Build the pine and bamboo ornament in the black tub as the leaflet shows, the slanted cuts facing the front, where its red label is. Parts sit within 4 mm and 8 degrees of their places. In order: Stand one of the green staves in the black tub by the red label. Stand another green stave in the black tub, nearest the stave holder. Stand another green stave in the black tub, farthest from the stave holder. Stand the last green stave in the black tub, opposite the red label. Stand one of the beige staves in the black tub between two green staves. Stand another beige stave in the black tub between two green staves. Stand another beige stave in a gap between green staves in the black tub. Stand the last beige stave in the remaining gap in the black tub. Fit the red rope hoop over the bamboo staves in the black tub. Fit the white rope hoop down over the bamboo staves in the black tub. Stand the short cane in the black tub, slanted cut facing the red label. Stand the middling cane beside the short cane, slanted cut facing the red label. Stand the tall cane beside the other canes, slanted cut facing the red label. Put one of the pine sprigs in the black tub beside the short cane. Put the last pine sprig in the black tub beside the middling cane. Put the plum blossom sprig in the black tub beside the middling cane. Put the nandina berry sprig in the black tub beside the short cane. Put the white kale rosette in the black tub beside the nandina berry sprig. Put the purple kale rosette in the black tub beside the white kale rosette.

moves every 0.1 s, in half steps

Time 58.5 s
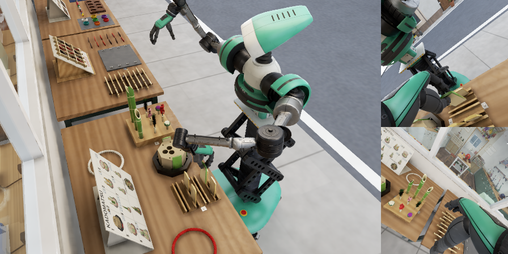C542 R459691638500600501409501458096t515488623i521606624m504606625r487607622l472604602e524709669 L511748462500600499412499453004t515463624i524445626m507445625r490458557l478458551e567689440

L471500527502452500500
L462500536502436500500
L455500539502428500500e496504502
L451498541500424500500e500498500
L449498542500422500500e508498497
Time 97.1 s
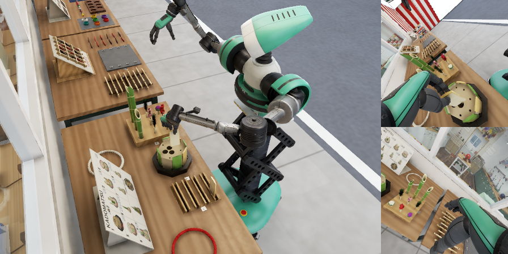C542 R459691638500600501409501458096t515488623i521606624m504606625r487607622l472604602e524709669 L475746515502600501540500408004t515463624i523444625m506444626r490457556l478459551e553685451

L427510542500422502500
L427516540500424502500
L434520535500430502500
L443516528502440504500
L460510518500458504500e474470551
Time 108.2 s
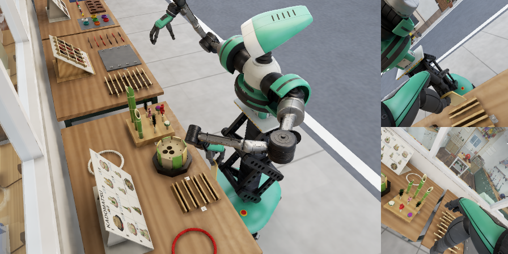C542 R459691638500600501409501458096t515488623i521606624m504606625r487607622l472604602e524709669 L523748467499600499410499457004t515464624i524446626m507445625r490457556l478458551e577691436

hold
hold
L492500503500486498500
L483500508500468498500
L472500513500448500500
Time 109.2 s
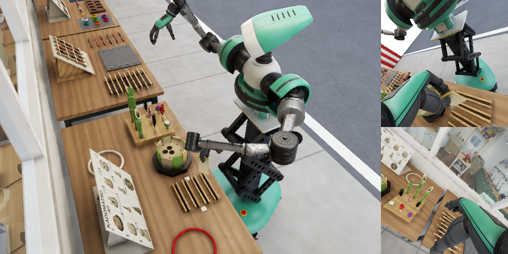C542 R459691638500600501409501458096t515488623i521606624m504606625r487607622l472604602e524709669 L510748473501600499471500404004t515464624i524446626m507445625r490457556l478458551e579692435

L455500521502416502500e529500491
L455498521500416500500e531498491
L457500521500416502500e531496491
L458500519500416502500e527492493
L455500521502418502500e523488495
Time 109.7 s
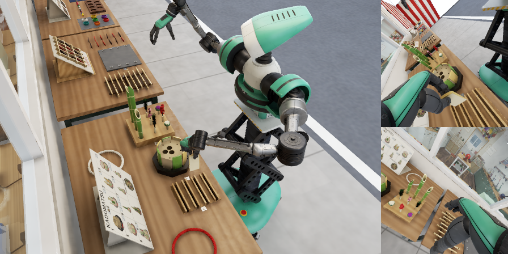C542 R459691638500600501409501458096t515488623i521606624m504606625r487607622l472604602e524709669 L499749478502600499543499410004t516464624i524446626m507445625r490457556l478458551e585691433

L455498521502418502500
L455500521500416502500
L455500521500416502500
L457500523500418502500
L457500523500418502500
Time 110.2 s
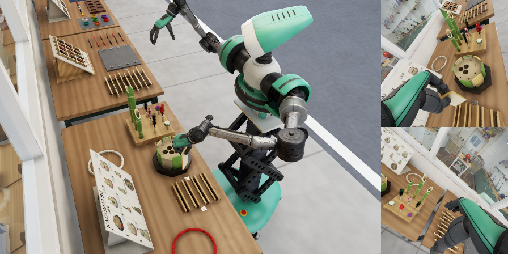C542 R459690638500600501409501458096t515488623i521606624m504606625r487607622l472604602e524709669 L487749483502600501592499462004t516464624i524445626m507445625r490457556l478458551e583687434

L455500523500418502500
L455500523498418502500e433482527
L457500525498416502500e422482535
L458500529498416502500
L462502532498416500500
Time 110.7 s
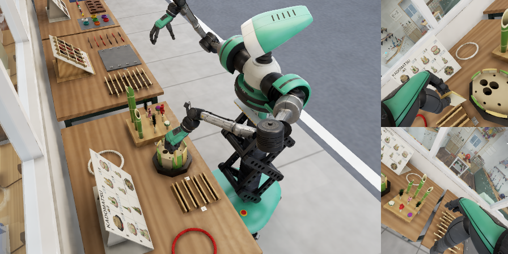C542 R459690638500600501409501458096t515488623i521606624m504606625r487607622l472604602e524709669 L477749490501600501594499534004t516464624i524445626m507445625r490457556l478458551e566683441

L464502534498416500500
L464502534498416500500e404502580
L464502534498418500500e409504588
L468502533498426500500e422510588
L475502529498436500500e436514581
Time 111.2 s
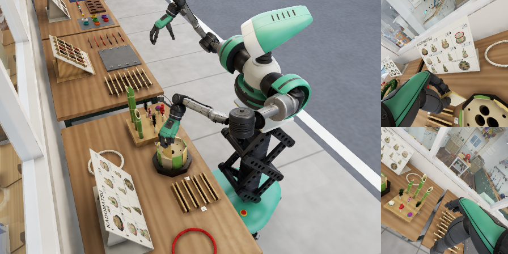C542 R459691638500600501409501458096t515488623i521606624m504606625r487607622l472604602e524709669 L468750498500600501550499586004t516464624i524445626m507445625r490457556l478458551e544685460

L482502520498454500500
L488500513498470500500
hold
hold
L500500498500500500500
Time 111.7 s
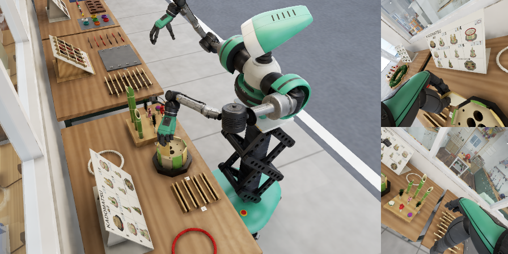C542 R459691638500600501409501458096t515488623i521606624m504606625r487607622l472604602e524709669 L466750500500600500533500594004t516464624i524445626m507445625r490457556l478458551e538686469

L500500500
hold
hold
Lt503483494i498508497
hold
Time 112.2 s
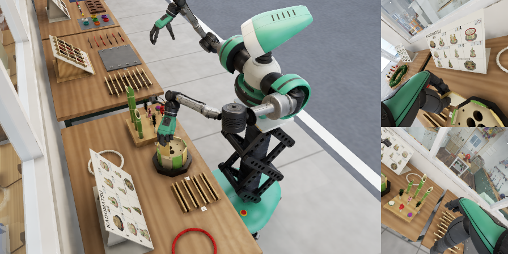C542 R459691638500600501409501458096t515488623i521606624m504606625r487607622l472604602e524709669 L465750500500600500533500594004t516464624i524445626m507445625r490457556l478458551e538687469

hold
L500518498498502500500
L500540498496504500500
L500566500
L498578502
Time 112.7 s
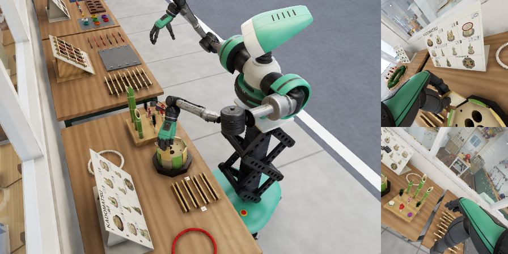C542 R459690638500600501409501458096t515488623i521606624m504606625r487607622l472604602e524709669 L465758500500600498535501594004t516464624i524445626m507445625r490457556l478458551e537690470

L500578502e492536513
L502568502500500500500e494528513
L504550504
L503534506
L504528504
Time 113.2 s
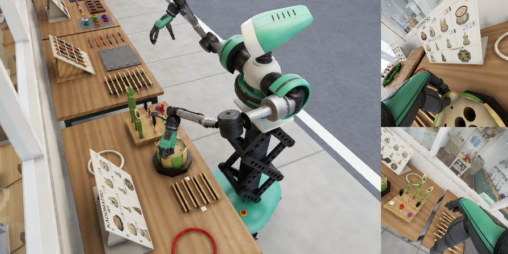C542 R459691638500600501409501458096t515488623i521606624m504606625r487607622l472604602e524709669 L466774501501600498535501594004t516464624i524445626m507445625r490457556l478458551e536698473

L500528502
L500528500
L500524500
hold
L500504500
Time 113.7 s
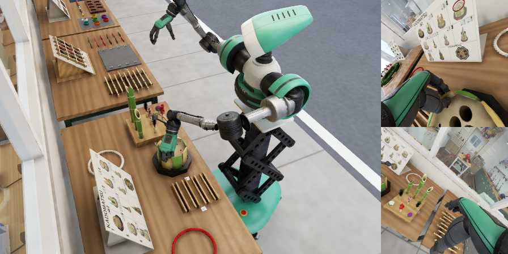C542 R459690638500600501409501458096t515488623i521606624m504606625r487607622l472604602e524709669 L466779501501600498535502594004t516464624i524445626m507445625r490457556l478458551e536701475

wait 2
Lt502488496i499506498m499506498
Lt501496499i500502499m499502499
Lt500501500i500499500m500499500
Lt500501500
Lt500501500i499498500m501498500
Lt500502500i500498500m500498500
Lt500505500i500493500m500493500r500501501l500501501
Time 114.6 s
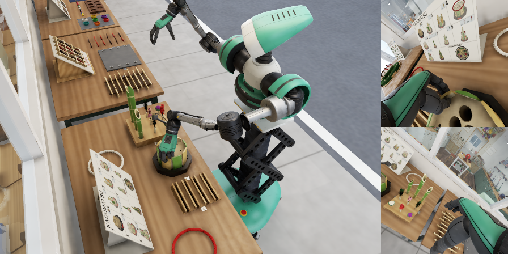C542 R459691638500600501409501458096t515488623i521606624m504606625r487607622l472604602e524709669 L466780501501600498535501594009t516466624i524442626m507442625r490457556l478458551e536701475

Lt500507500m500494500r500501502
Lt499507500i500496500m500496500r500502506l501502505
Lt499506501m499499500r500501504l501501504
Lt499505501l501501506
Lr500502503l500501504
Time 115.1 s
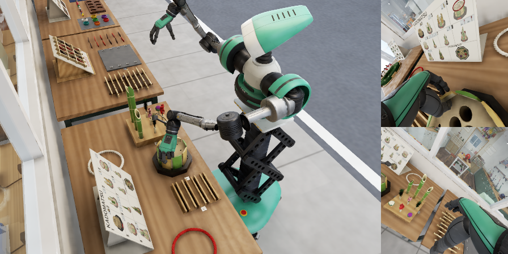C542 R459690638500600501409501458096t515488623i521606624m504606625r487607622l472604602e524709669 L466780501501600498535501594020t515472624i524437626m506437625r490459561l479460557e536701475

Lr500502503
L502502500r500501503l500500502
hold
L502498500t499506501i500496500m500496500r500499502
L500480500t499509500i500495500m500495500
L502460496t499508500
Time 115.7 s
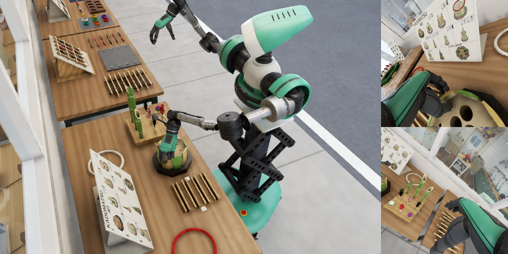C542 R459691638500600501409501458096t515488623i521606624m504606625r487607622l472604602e524709669 L466779501501600498535501594029t515477625i524434626m506434625r490460565l478461560e536701474

L513450475500504500500t500500499e514464463
L528456451500508500500t500496500e529460441
L543482424500512500500t501495500e547470421
L553504407500516500500e562482412
L558520400500516498500e572490414
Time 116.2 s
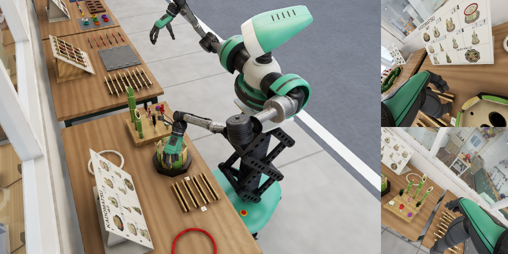C542 R459691638500600501409501458096t515488623i521606624m504606625r487607622l472604602e524709669 L474772487500600498543502590029t515475624i524432626m506432625r490460566l478461560e545693459

L557520402500516500500e578492420
L557522402500516500500e585492427
L557522402502518500500e590494434
L556518400502518500500e593494442
L558522400500516500500e590498452
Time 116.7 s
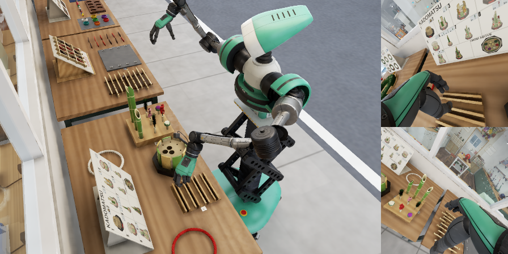C542 R459691638500600501409501458096t515488623i521606624m504606625r487607622l472604602e524709669 L488777462500600499556501583028t515475624i524432626m506432625r490460566l478461560e567692440

L558520400500516500500
L555520402500516500500
L555518402500516500500
L557520402500516500500
L558520400500516500500
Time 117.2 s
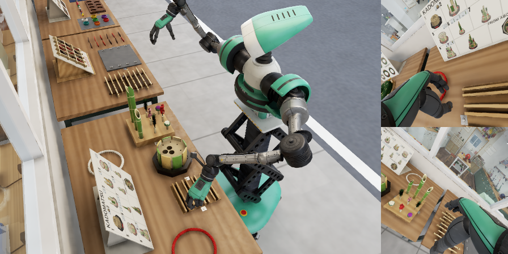C542 R459690638500600501409501458096t515488623i521606624m504606625r487607622l472604602e524709669 L503782436500600499568500574028t515475624i524432626m506432625r490460566l478461560e591693432

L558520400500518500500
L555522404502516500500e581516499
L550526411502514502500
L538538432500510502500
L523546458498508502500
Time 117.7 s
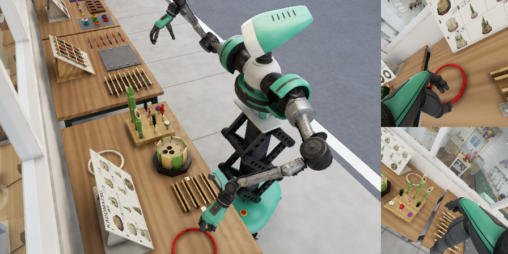C542 R459690637500600501409501458096t515488623i521606624m504606625r487607622l472604602e524709669 L515788415500600500576500565028t515475624i524432626m506432625r490460566l478461560e608696432

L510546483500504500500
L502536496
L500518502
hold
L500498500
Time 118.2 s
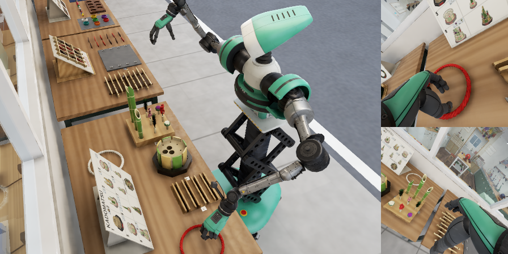C542 R459691637500600501409501458096t515488623i521606624m504606625r487607622l472604602e524709669 L518797411500600500578500563028t515475624i524432626m506432625r490460566l478461560e605698432

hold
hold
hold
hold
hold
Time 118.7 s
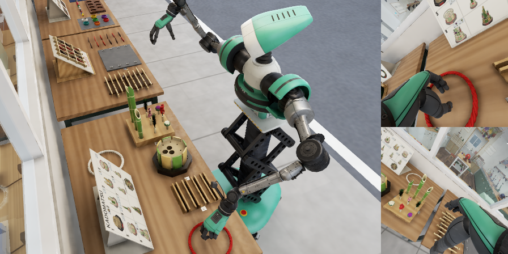C542 R459691637500600501409501458096t515488623i521606624m504606625r487607622l472604602e524709669 L517797411500600500578500563028t515475624i524432626m506432625r490460566l478461560e605698432

L513490514500492500500
L527480527500482500500
L547468546500474498500
L556466555500468498500
L549488548500472500500
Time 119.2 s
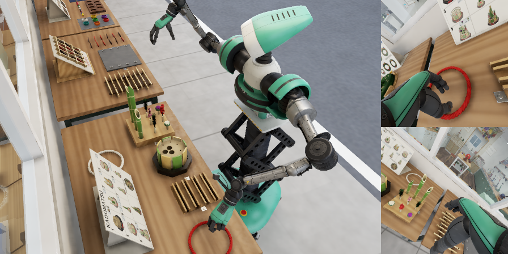C542 R459691637500600501409501458096t515488623i521606624m504606625r487607622l472604602e524709669 L526791419500600500566500575028t515475624i524432626m506432625r490460566l478461560e614697433

L534518534500480500500
L518534518500490498500
L505532507
L500518500
hold
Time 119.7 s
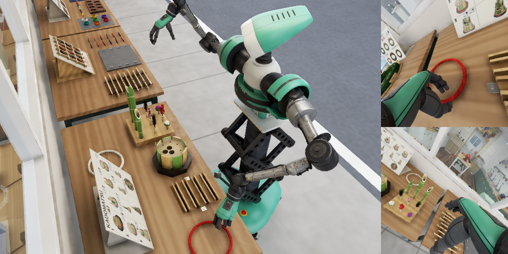C542 R459691637500600501409501458096t515488623i521606624m504606625r487607622l472604602e524709669 L530796424500600500559500581028t515475624i524432626m506432625r490460566l478461560e614699433

hold
hold
L500500500
hold
hold
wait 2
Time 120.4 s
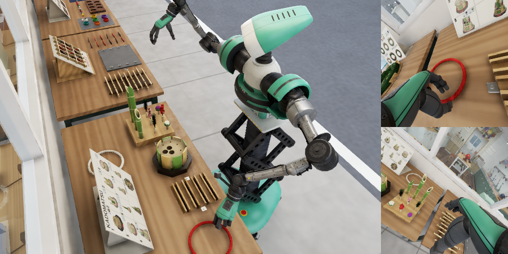C542 R459691638500600501409501458096t515488623i521606624m504606625r487607622l472604602e524709669 L530797424501600500559500581028t515475624i524432626m506432625r490460566l478461560e614699433

L502516500
L502532500
L502536500e476506497
L502528500
L500514498
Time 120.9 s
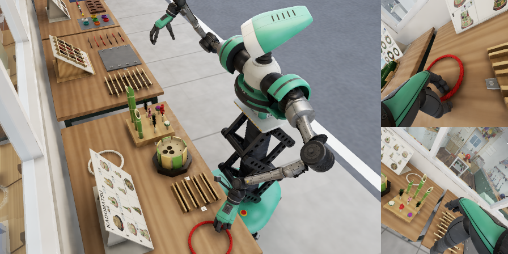C542 R459691637500600501409501458096t515488623i521606624m504606625r487607622l472604602e524709669 L531803424501600500559500581028t515475624i524432626m506432625r490460566l478461560e610700432

L500506500
Li500499500
hold
Lt500498500i500504500m500503500
Lt500495500i500505500m500505500
Li500506500m500505500
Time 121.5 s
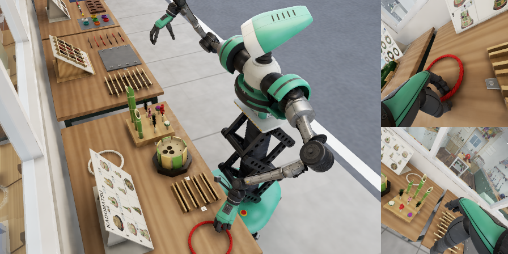C542 R459691638500600501409501458096t515488623i521606624m504606625r487607622l472604602e524709669 L530803424500600500559500581022t515472624i524435626m506436625r490460566l478461560e609700432

Lt500495500i500507500m500505500
Lt500496500i500506500m500505500
Lt500496500i500507499m500505500
Lt500496500i500508499m500505500
Lt500498499i499503499m500501499
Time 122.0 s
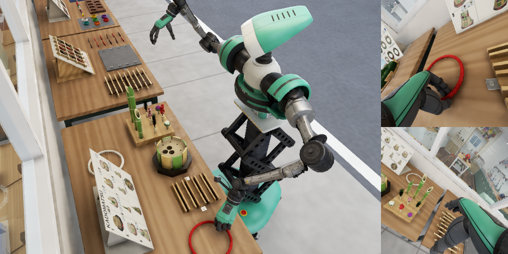C542 R459691638500600501409501458096t515488623i521606624m504606625r487607622l472604602e524709669 L530803424500600499559500581012t515468625i525442626m506441626r490460566l478461560e609700432

Lt500493497i499503498m500502498r500500499l500500499
Lt501488496i498505497m500504497r500500497l501500497
Lt501488497i499506498
Lr500500497l501499497
Lr500500497
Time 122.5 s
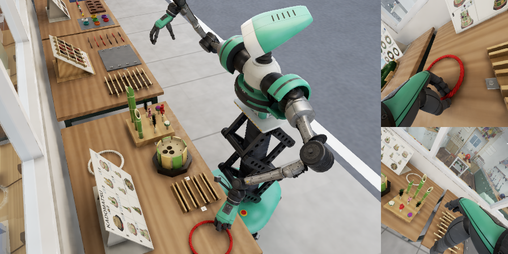C542 R459691638500600501409501458096t515488623i521606624m504606625r487607622l472604602e524709669 L530803424500600500559500581010t515467624i524442625m507441625r490460562l479460556e609700432

Lr500500497l500500498
Lr500500497l500500498
L502500500
L502486500r500499497l500499498
L500470500
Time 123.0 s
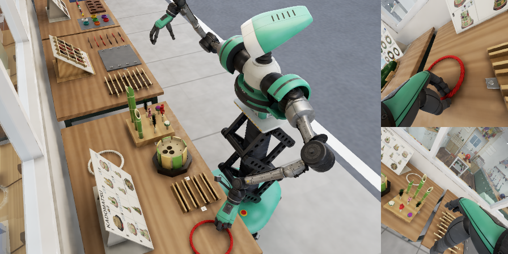C542 R459691637500600501409501458096t515488623i521606624m504606625r487607622l472604602e524709669 L531802424500600500559500581010t515466624i524442626m507441625r491459558l479459553e610700432

L498448500
L500436500m499505498r499499499l500499498
L500430500
L500436500
L500452500r500498499
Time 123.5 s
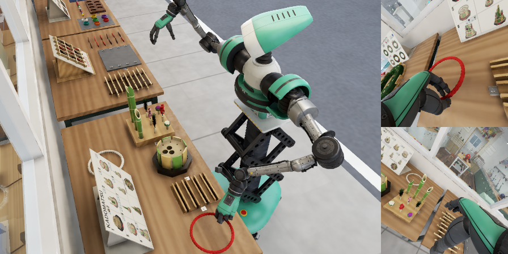C542 R459690638500600501409501458096t515488623i521606624m504606625r487607622l472604602e524709669 L531786424500600500559500581010t515466624i524442626m506441625r490458556l478458551e619697433

L500470500
L500486500
hold
hold
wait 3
Rt505503501i500503499
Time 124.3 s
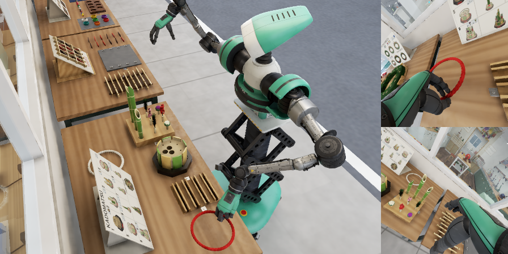C542 R459690638500600501409501458096t515488623i521606624m504606625r487607622l472604602e524709669 L531784424501600500559500581009t515466624i524442626m506441625r490457556l478458551e621696434

Rt534524502i501513494m500508499r500503499
Rt556554489i503522488m500522494r499512496l498504497
Rt551579468i505531477m500535486r497524488l494507495
Rt513586454i504524480m500534481r496527484l491513489
Rt484563462m501519487l491515486
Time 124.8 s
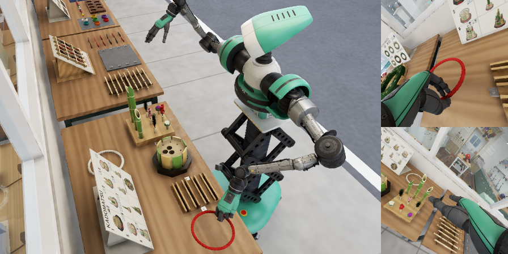C542 R459690637500600501409501458044t576583586i526637604m504647609r484635608l465612597e524709669 L531784424501600500559500581009t515466624i524442626m506442625r490457556l478458551e621696434

Rm501509492r498510492l494511489
Rt490508497i501501499m500502498r499504496l497505494
Rt496498505i502498502m500481512r500492506l499502498
Rt493490512i503487511m500424518r503446519l502479512
Rt484484515i503482513m501396480r506405493l510436507
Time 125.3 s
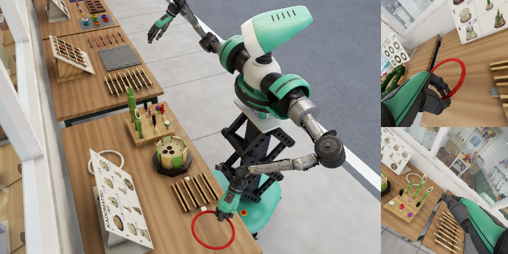C542 R459691638500600501409501458003t554595586i528629611m504595625r485602621l463604601e524709669 L531784424501600500559500581009t515465624i524442626m506442625r490457556l478458551e621696434

Rt478484512i501477513m501421444r506415451l516422474
Rt482489506i500485507m501468449r502458439l511449453
Rt491493502i500494502l507486460
Rt497497499i500496500m500500493r501501489l502501483
Rt499499500i501503498m500501495r501500497
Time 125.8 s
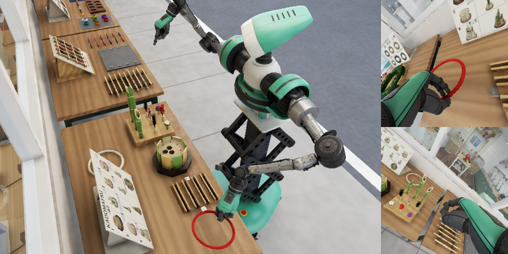C542 R459690638500600501409501458000t533580595i528605624m506539568r490537560l477537557e524709669 L531784424501600500559500581008t515465624i524442625m506442625r490457556l478458551e621696434

R502510498t500499499i501504497r500500499 L498498504
R505530494498498502500t500499500i501506497l501500499 L494496513500502500500
R505556491497498506500e525554493 L491492527500506500500
R508580487495496507500i500504497l500500499e545572491 L485488541500510500500
R512598485495496509500i500504497e558586482 L480482550500512500500
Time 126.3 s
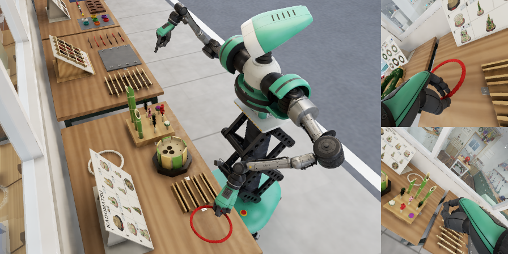C542 R460703635496600498410496456000t533578595i528606624m506540564r490537559l478538555e529719668 L528782430501600500563500578008t515465624i524442625m506442625r490457556l478458551e619696434

R514606483495494509500i500504497e564596471 L477480560500512498500
R514608481495494509500i501504497e569594464 L474480566502514498500
R514608481495494509500i501504497 L474480568502514500500
R515610478495494509500i501504497 L474480568500516500500
R517606474493496511500 L474480568500516500500e462492494
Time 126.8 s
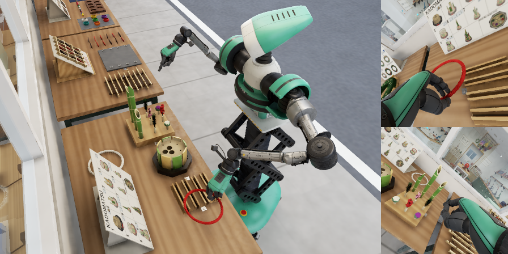C542 R464732630488599493414486452000t533578595i528606624m506540564r490537559l478538554e547742658 L522777447501600500572499569008t515465624i524442625m506442625r490457556l478458551e613696432

R520606470493496511500i500504497 L474480568502516498500
R520604466493494509500i500504497 L474480568502514498500
R521602458495494509500 L474480568502514498500t502492497i498507498
R524598452495494509500i501504497 L474480568502516498500
R526596451493494511500i501504497e590506452 L474480566500516500500
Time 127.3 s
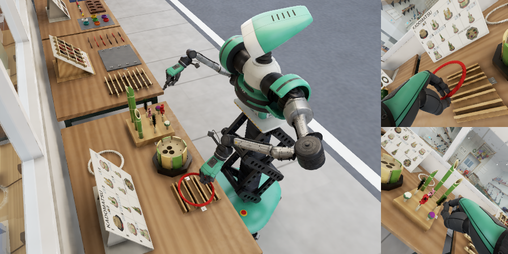C542 R469758619479597487418476449000t533578595i528606624m506540564r490537559l478538554e570754642 L515772464503600501581497559008t515465623i523442626m506442625r490457556l478458551e601695431

R526594449493494511500i501504497e590478484 L474480568500516500500
R528592447493496509500e583458511 L474480570500514498500
R531588441493494509500e568450526 L472480569502514498500
R534580431493494511500e554458520 L474482568502514500500
R539566422493494511500e543464515 L474482568500516500500
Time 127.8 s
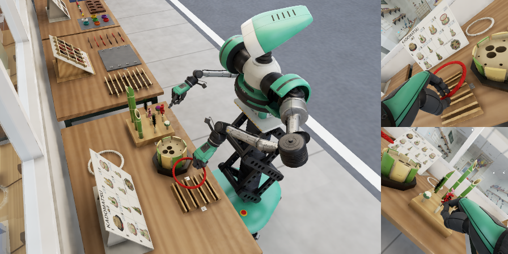C542 R477780603471594480423465446000t533578595i528606624m506540564r490537559l478538554e589745643 L508767482503600502588496548007t515465623i523443626m506442625r490457556l478458551e587693433

R546550413491494509500e533470510 L474480568500516498500
R551532407491494509500e528474505 L472480567502516498500
R553522403491494509500e524480501 L474480568502514500500
R553516403493494509500e521488496 L474480568500514500500
R553514403493494509500e515492494 L474480568500516500500
